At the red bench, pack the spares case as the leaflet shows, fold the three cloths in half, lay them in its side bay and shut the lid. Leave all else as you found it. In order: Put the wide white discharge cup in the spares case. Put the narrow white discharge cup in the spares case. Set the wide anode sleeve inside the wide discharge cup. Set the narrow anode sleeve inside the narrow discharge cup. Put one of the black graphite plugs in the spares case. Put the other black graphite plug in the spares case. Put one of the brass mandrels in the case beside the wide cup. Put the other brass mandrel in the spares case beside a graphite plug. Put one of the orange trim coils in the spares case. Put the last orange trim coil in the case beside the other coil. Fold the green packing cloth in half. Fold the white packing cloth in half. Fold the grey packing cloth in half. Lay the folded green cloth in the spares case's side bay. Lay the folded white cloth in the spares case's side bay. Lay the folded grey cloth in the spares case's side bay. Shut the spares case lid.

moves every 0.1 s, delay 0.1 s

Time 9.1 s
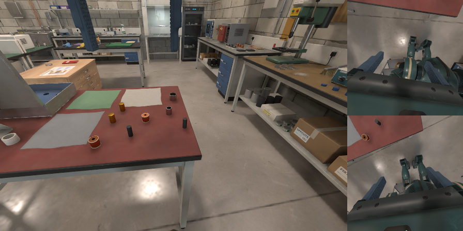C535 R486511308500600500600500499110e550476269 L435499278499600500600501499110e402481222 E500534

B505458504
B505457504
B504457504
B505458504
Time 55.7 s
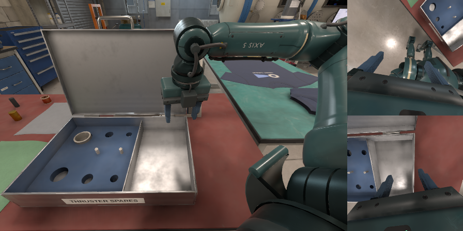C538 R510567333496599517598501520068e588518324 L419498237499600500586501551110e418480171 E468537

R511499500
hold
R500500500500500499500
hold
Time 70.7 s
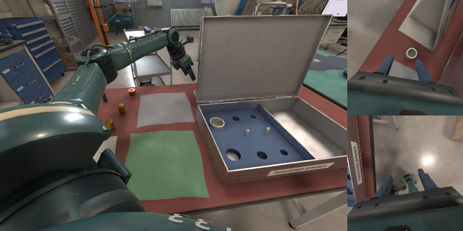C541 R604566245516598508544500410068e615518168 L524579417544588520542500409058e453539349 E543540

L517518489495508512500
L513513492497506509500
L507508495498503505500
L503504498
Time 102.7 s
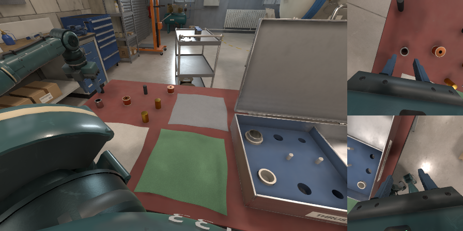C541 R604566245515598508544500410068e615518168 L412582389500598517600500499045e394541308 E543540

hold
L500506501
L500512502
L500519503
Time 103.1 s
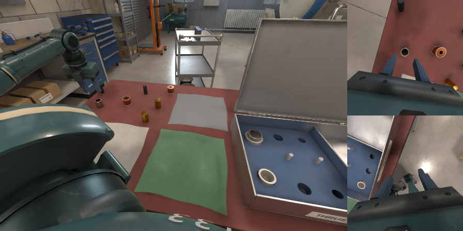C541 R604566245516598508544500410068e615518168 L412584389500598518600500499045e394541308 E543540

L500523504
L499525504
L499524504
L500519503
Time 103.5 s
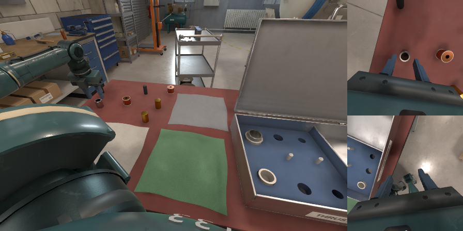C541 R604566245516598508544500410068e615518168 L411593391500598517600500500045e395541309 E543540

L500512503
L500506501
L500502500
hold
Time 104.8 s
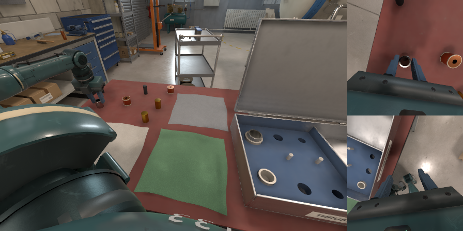C541 R604566245516598508544500410068e615518168 L411598392500598518600500500033e395541310 E543540

hold
L500500500500500500496
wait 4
L501488499
L503476498
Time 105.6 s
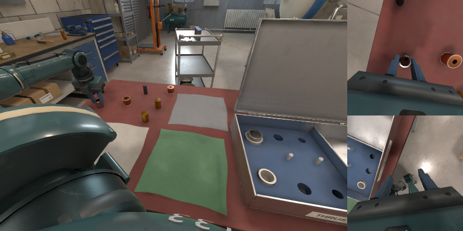C541 R604566245516598508544500410068e615518168 L412596392500598517600500500030e395541310 E543540

L505464497
L508460495
L516465492500502500500e500502501
L524473489500504500500e501503502
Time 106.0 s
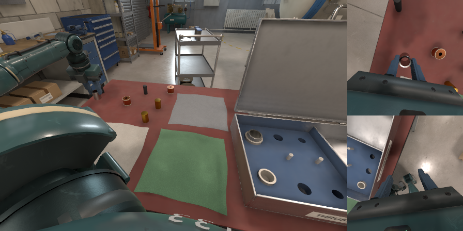C541 R604566245516598508544500410068e615518168 L415581389500598518600500498030e395540310 E543540

L533484486500505500500
L540492484500506500500
L544496482500507500500
L546497481499508500500
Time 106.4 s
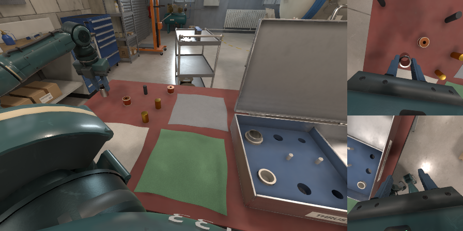C541 R604566245516598508544500410068e615518168 L431577383501598518599501490030e395541310 E543540

L545497482499507499500
L545497482500507499500
L545497482500507500500
L545497481500507500500
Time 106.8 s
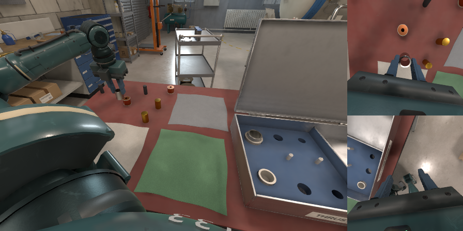C541 R604566245516598508544500410068e615518168 L448575376503598518598500481030e397540313 E543540

L545497481500507499500
L544497482500508499500
L544497482500508500500
L544498481499507500500
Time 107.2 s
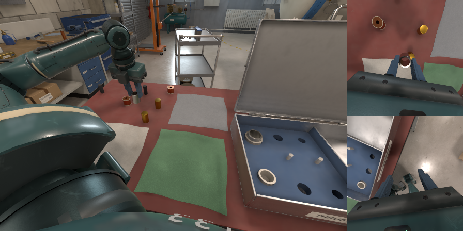C541 R604566245516598508544500410068e615518168 L469574367505598517595500469030e404540323 E543540

L544497479499507500500
L542497479500507499500
L542498478500507499500
L541498477500507500500
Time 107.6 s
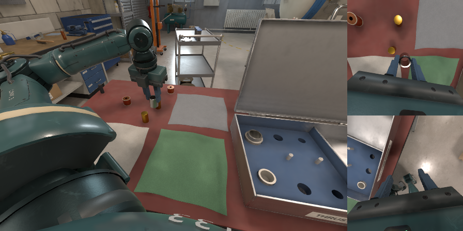C541 R604566245516598508544500410068e615518168 L488573358507598516591500459030e414540333 E543540

Re500500499 L541498476500507500500e531497522
L540498474500507500500e533495521
L540498473500507499500e535494519
L539499472500507500500e538498519
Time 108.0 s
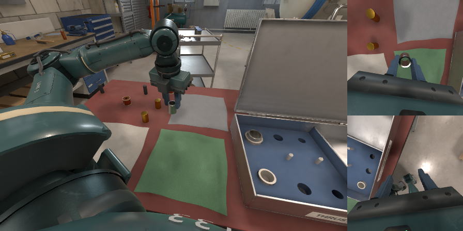C541 R604566245516598508544500410068e615518168 L505572347509598515587500450030e429539342 E543540

L538498471500507500500e540496517
L538499470500507500500e542496515
L538499470500507499500
L538499470500507499500
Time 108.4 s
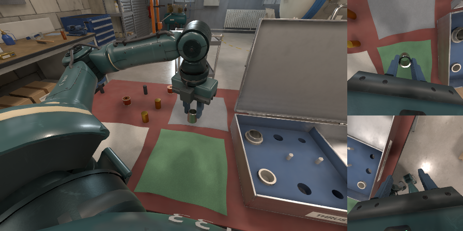C541 R604566245516598508544500410068e615518168 L521572335510598515581500442030e447537348 E543540

L538499470499507500500
L538499470500507500500
L538499470500507500500
L538499470500507499500
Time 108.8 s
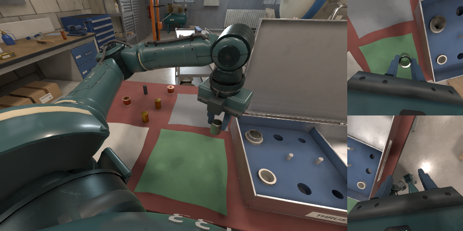C541 R604566245516598508544500410068e615518168 L537572322511598513575501434030e468536350 E543540

L538499470500507499500e545494494
L537500470500507499500e545493490
L538501470500506500500e546495487
L538502470500505500500e544496485
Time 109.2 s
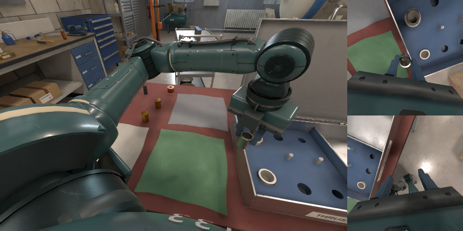C541 R604566245516598508544500410068e615517168 L551572311513598512569500427030e483534347 E543540

L536504471500504499500
L532507474500504499500
L521512484
L510515494
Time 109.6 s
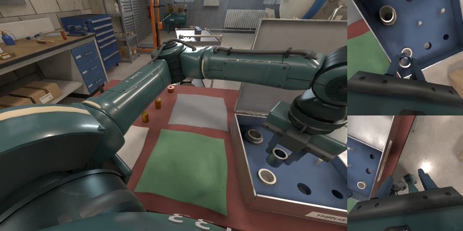C541 R604566245516598508544500410068e615518168 L566575299513598512564501423030e502534339 E543540

L502510500
hold
L500500500500501500500
hold
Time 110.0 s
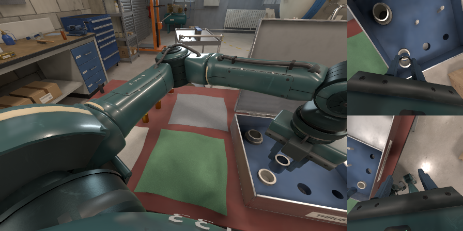C541 R604566245516598508544500410068e615518168 L567578299514598512564500423030e503536339 E543540

hold
L499504500
L499509499
L499514499
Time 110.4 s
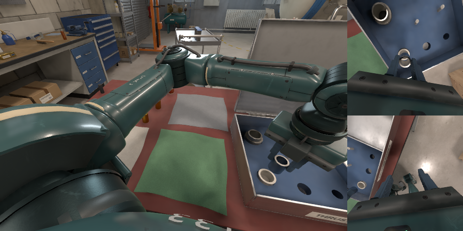C541 R604566245516598508544500410068e615518168 L567580299514598511564500423030e502537339 E543540

L499516499
L498514500
L499509500
L500504500
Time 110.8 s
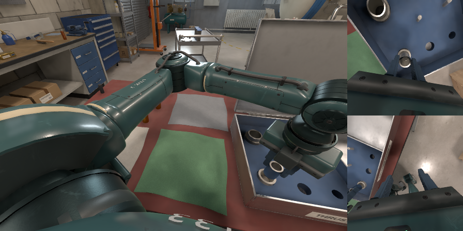C541 R604566245516598508544500410068e615518168 L566585298514598512564500423030e502540339 E543540

hold
hold
hold
L499503500
L499506500
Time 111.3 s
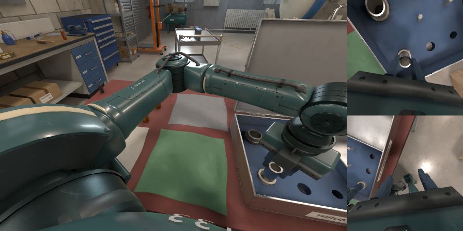C541 R604566245516598508544500410068e615518168 L566586298514598512564500423030e502540340 E543540

hold
hold
hold
L500501501
hold
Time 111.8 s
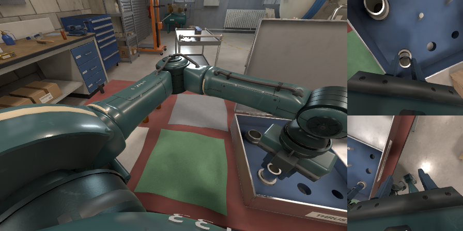C541 R604566245516598508544500410068e615518168 L566588299514598512564500423030e502541340 E543540

L500503500
L500503500
L500505500
L500505500
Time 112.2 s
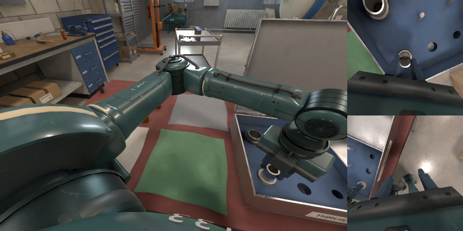C541 R604566245516598508544500410068e615518168 L566589299514598512564500423030e502542340 E543540

L500506500
L500506500
L500506499
L500505499
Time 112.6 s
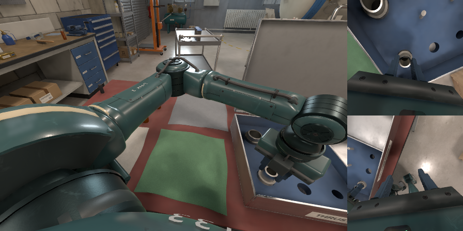C541 R604566245516598508544500410068e615518168 L566592299514598512564500423030e502543340 E543540

L500505500
L500505500
L500504500
hold
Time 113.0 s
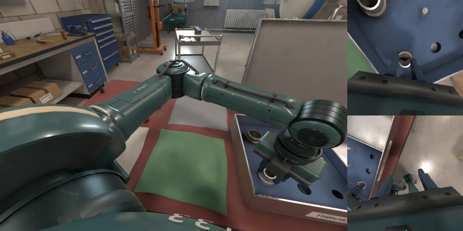C541 R604566245516598508544500410068e615518168 L566594299514598512564500423030e502545340 E543540

hold
hold
L500500500500500500510
L500500500500500500507
hold
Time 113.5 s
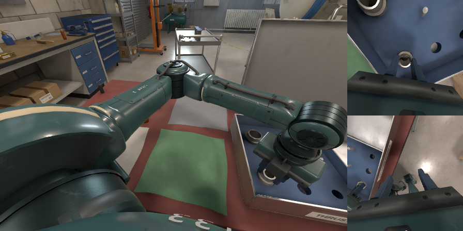C541 R604566245516598508544500410068e615518168 L566594299514598512564500423040e502545340 E543540

hold
hold
hold
L499488500
L499475501
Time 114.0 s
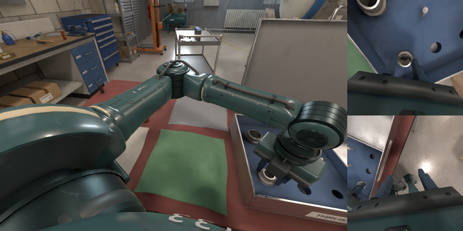C541 R604566245516598508544500410068e615518168 L566594299513598512564500423037e502544340 E543540

L498466503e499479500
L495464506500499500500
L488470513500497500500
L480481521501495500500
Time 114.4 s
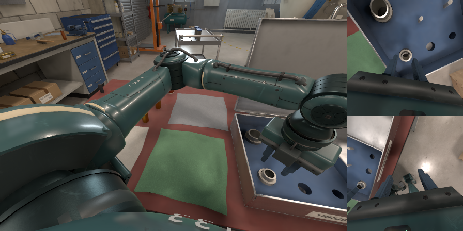C541 R604565245515598508544500410068e615517168 L564579300514598512564500423037e499536341 E543540

L474491529501493500500
L469496533501492499500
L468499535501491499500
L467500535501492500500
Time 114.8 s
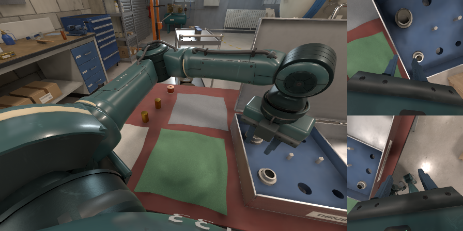C541 R604565245515598508544501410068e615517168 L553575313514598514572500430037e483536347 E543540

L467500535501492500500e456500508
L467499535501492500500
L468499535501492499500
L468499535501492499500
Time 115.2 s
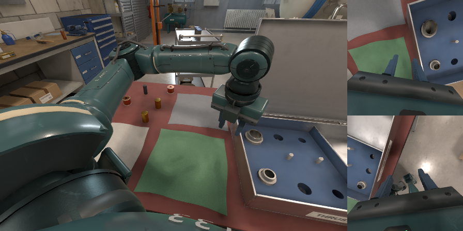C541 R604566245515598508544501410068e615518168 L539575328512598517580500440037e464537350 E543540

L467499534501492500500
L466499533501492500500
L466499532501492500500
L465499532501492500500
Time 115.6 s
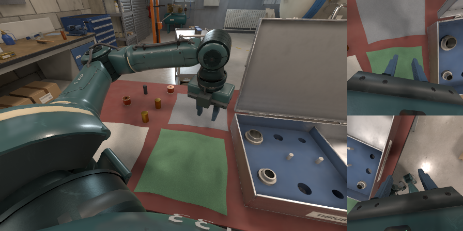C541 R604566245515598508544500410068e615518168 L525575342511597520586500449037e446539348 E543540

L464499530501492500500
L463500529501492499500
L462500528502492500500e462499484
L460499527502492500500
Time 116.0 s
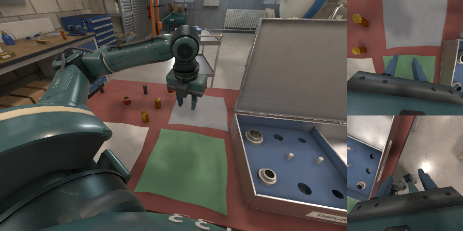C541 R604566245515598508544500410068e615517168 L509575355510597522592500460037e430539343 E543540

L460499525502493500500
L459500524502493500500
L458500524502493500500
L458500523501492500500
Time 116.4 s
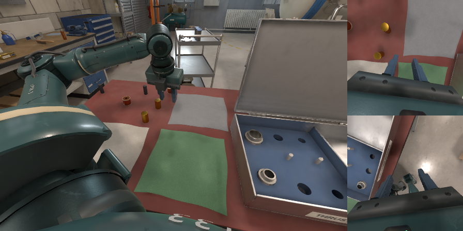C541 R604566245515598508544500410068e615518168 L492575365508596526595501470037e416540334 E543540

L458500523501492500500
L458500522502493500500
L458500522502493500500
L458499522502493500500
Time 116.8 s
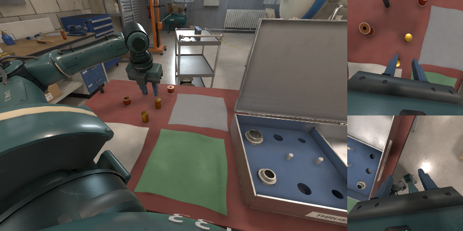C541 R604566245515598508544500410068e615518168 L476575374506596528598501479037e408540327 E543540

L458499523502493500500
L457500523502492500500e488502486
L457500523501492500500e490503488
L458500523501493500500e492502490
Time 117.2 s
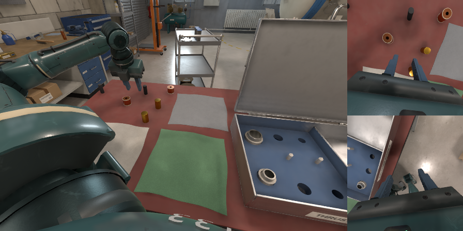C541 R604566245515598508544500410068e615518168 L456574385502595531600500491037e401541319 E543540

L458500523502493501500e493501491
L458500522502493501500
L458499522502492500500
L458499523502492500500
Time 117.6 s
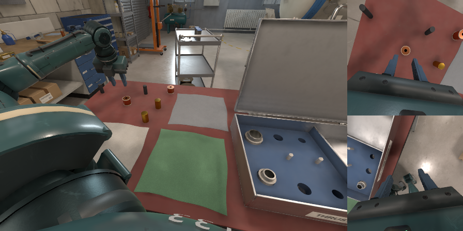C541 R604566245516598508544500410068e615518168 L438575394499594533600501501037e399541316 E543540

L458501524502493500500
L459502525502493500500
L461504526501493500500
L464505527501493500500
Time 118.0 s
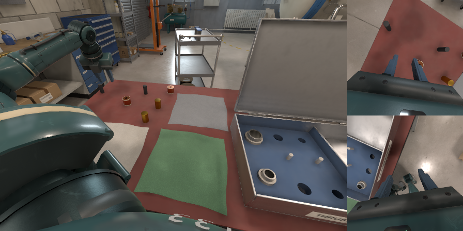C541 R604566245516598508544500410068e615518168 L422575403496594535599500511037e399541316 E543540

L465507530501492501500
L467508530501492501500
L475507524500494500500
L484505516500497500500
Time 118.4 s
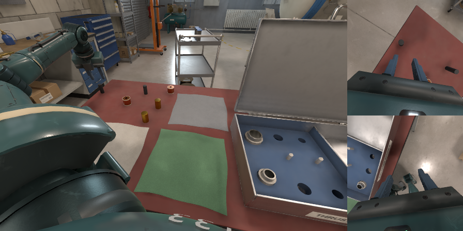C541 R604566245516598508544500410068e615518168 L407578415492593535598500522037e404540323 E543540

L493502508
L498501503501499501500
hold
hold
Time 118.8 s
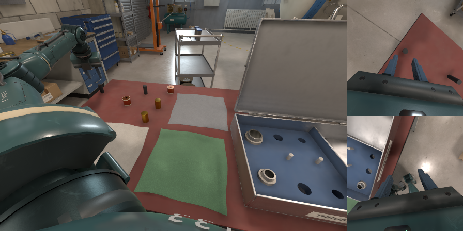C541 R604566245516598508544500410068e615518168 L403579419491593535597500525037e408541327 E543540

L500506502500500500496
L499514505
L498521508500500500496
L497525509
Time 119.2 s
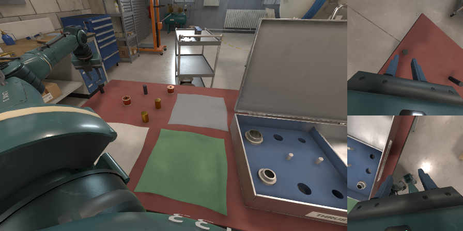C541 R604566245516598508544500410068e615518168 L402582420491593535597500525033e408541328 E543540

L497527509
L497527509
L498521507
L499514505
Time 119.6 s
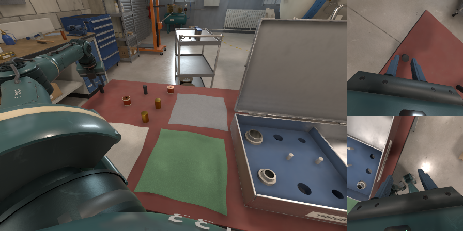C541 R604566245516598508544500410068e615518168 L401594425490593535597500526032e413542332 E543540

hold
L500502501
hold
hold
L500500500500500500496
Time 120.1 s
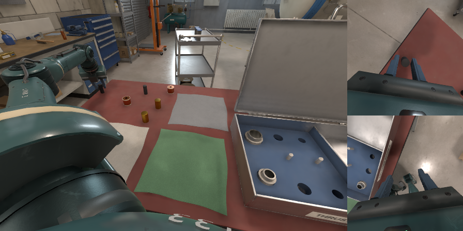C541 R604566245516598508544500410068e615518168 L401596426490593535597500526032e414543332 E543540

hold
hold
L500500500500500500496
hold
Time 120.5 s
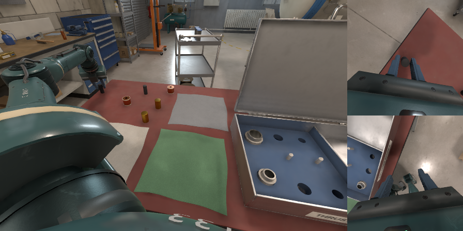C541 R604566245516598508544500410068e615518168 L401596426490593535597500526024e414543332 E543540

L500500500500500500496
hold
L500500500500500500496
hold
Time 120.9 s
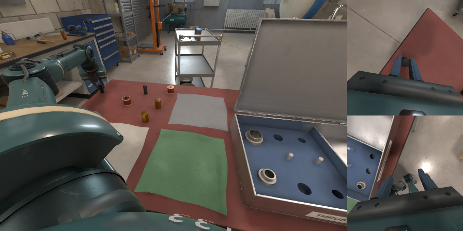C541 R604566245516598508544500410068e615518168 L401596426490593535597500526019e413543332 E543540

L500500500500500500496
hold
L500500500500500500505
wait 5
L500501500
hold
hold
L502489497
L503476494
L506465490
